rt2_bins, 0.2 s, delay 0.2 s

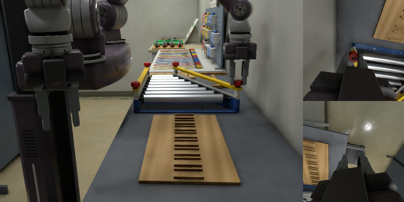R 102 -444 147, 0 0 -100, -92 -40 0, 40. L 506 37 108, 0 0 -100, -100 1 0, 29. Base. Camera 315 -929 325, -9 95 -28, 100 9 -3

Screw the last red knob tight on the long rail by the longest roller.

0 128 128 128 128 128 128 146 127 128 128 128 128 109 255 128 128 128
